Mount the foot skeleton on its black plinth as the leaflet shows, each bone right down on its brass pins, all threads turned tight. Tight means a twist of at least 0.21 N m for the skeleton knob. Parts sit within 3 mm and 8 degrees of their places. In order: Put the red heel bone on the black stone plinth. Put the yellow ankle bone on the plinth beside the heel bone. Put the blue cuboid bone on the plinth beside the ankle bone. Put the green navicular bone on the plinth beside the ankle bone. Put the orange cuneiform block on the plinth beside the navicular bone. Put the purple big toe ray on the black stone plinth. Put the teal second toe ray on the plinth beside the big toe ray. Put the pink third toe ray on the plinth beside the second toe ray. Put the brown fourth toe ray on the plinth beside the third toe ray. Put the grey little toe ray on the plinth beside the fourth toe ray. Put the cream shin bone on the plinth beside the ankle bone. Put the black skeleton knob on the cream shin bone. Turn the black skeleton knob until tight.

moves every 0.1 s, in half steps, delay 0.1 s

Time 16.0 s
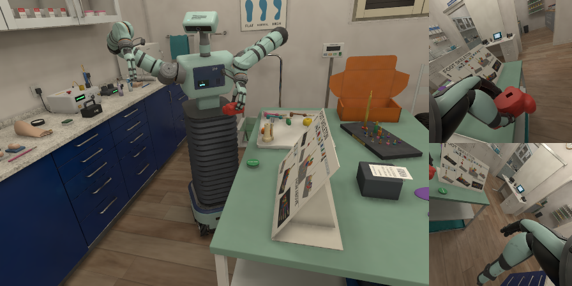C526 R408549541501600500524500403081t513490603i518589604m503590605e366523626 L522590531463591482458500591033t513486605i517439605m503441605e583526606

L605484526500480500500
L603484526500478500500
L603484526500478498500
L605484526500478498500
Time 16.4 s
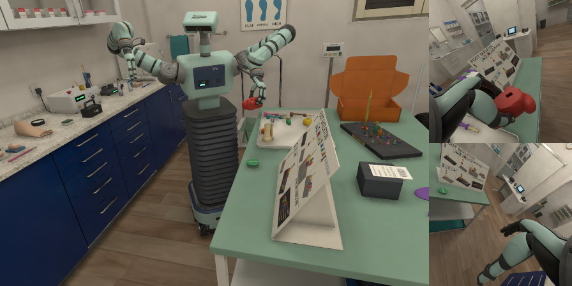C526 R408549541501600500524500403081t513490603i518589604m503590605e366523626 L542587535465591477446500584033t513486605i517439605m503441605e593525615

L605484526502478500500
L603484526502478500500
L603486526500478498500e530504556
L603486526500478498500e526504555
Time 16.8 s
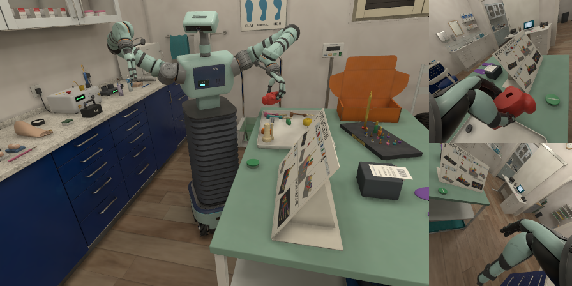C526 R408549541500600500524500403081t513490603i518589604m503590605e366523626 L564585540469591472433500574033t513486605i517439605m503441605e602526629

L603486526500478500500e525510553
L603486526500478500500e521510550
L601486525500478498500
L601486525500478498500
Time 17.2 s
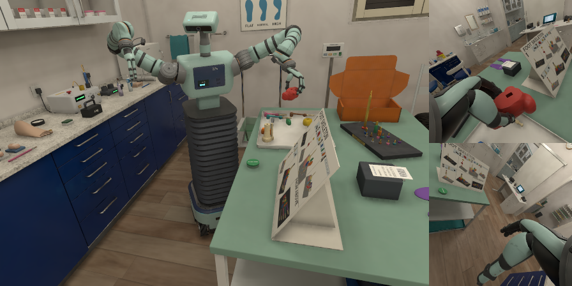C526 R408549541500600500524500403081t513490603i518589604m503590605e366523626 L590582546475591467421500561033t513486605i517439605m503441605e609529644

L601486525500478500500
L601486525500478500500
L601486525500480498500
L599486523500480498500
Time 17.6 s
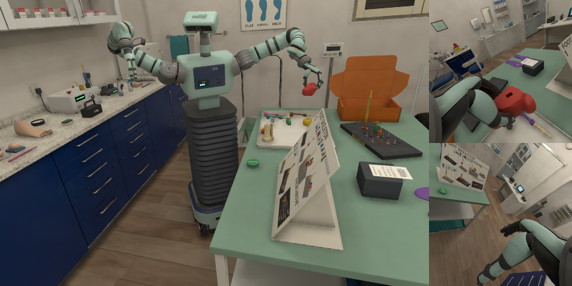C526 R408549541500600500524500403081t513490603i518589604m503590605e366523626 L610580550480591464413500549033t513486605i517439605m503441605e611531650

L599488523500478500500
L599488525500478500500
L599488525500478498500
L599488525500478498500e498498498
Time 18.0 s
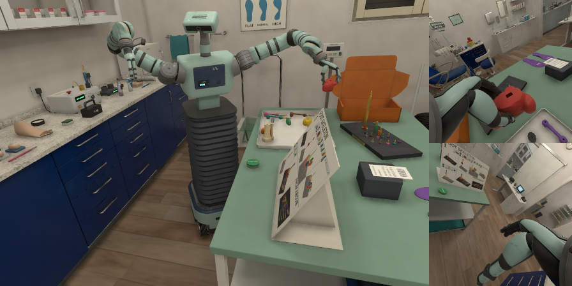C526 R409549541500600500524500403081t513490603i518589604m503590605e366523626 L633578555485591462406499534033t513486605i517439605m503441605e613534655

L599488525500478498500
L597488522498478498500
L599490523498478498500
L599490523500478498500
